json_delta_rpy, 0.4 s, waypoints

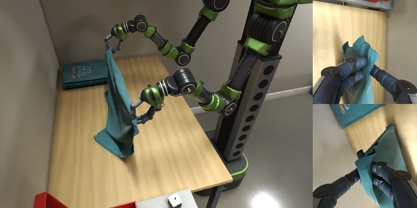R 704 -242 1139, 60 4 -80, -78 28 -56, 2, tips 0 -11 144, 12 9 147, -12 9 146. L 669 341 1117, 57 4 -82, 81 -15 56, 0, tips 0 12 145, 12 -4 146, -12 -5 146. Base. Camera 778 963 1716, -22 -74 -64, -96 28 1

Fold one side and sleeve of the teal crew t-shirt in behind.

{"right": {"position": {"x": -39.0, "y": -1.3, "z": -26.0}, "rotation": {"roll": 1.0, "pitch": 1.5, "yaw": 0.0}, "grip": 0.00, "thumb": {"thumb_x": 0.0, "thumb_y": 31.3, "thumb_z": -20.7}, "index": {"index_x": 0.0, "index_y": -29.4, "index_z": -16.6}, "middle": {"middle_x": 0.0, "middle_y": -25.9, "middle_z": -14.0}}, "left": {"position": {"x": -6.2, "y": 0.6, "z": -5.4}, "rotation": {"roll": 0.9, "pitch": 0.1, "yaw": 0.0}, "thumb": {"thumb_x": 0.0, "thumb_y": -33.6, "thumb_z": -22.4}, "index": {"index_x": 0.0, "index_y": 26.7, "index_z": -16.2}, "middle": {"middle_x": 0.0, "middle_y": 26.6, "middle_z": -15.8}}, "base": {"forward": -0.1, "left": 0.1, "turn_left": 0.0}}
